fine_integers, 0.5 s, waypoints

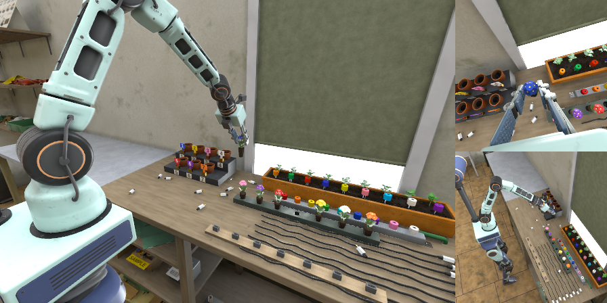R 640 -113 247, 61 0 -80, 0 -100 0, 32. Base. Camera -149 -494 516, 82 46 -35, 49 -87 -1
63958,-11258,24744,-29734,-50,-10041,3230,0,0,0

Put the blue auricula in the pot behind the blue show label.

70113,7834,24169,-29717,-70,-10053,3000,1,5,-1
